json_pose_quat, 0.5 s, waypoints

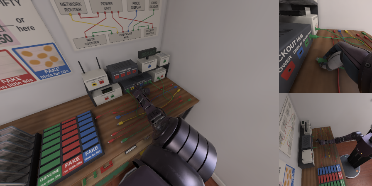R 451 -599 13, 48 -40 -78, -60 -80 4, 6, tips 13 26 105, 13 52 106, 5 37 63, -8 34 55, -18 33 50. Base. Head -52 45. Camera 100 -67 623, 44 -56 -71, -79 -61 0
{"arm": {"position": [0.451, -0.599, 0.013], "rotation": [0.122, 0.898, -0.292, 0.306], "gripper": 0.006, "thumb": [0.013, 0.026, 0.105], "index": [0.013, 0.052, 0.106], "middle": [0.005, 0.037, 0.063], "ring": [-0.008, 0.034, 0.055], "little": [-0.018, 0.033, 0.050]}, "base": [0.000, 0.000, 0.000], "head": [-0.908, 0.784]}

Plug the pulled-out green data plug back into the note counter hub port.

{"arm": {"position": [0.451, -0.598, 0.010], "rotation": [0.102, 0.896, -0.297, 0.313], "gripper": 0.002, "thumb": [0.011, 0.028, 0.104], "index": [0.013, 0.050, 0.105], "middle": [0.005, 0.037, 0.062], "little": [-0.018, 0.034, 0.049]}, "head": [-0.906, 0.784]}
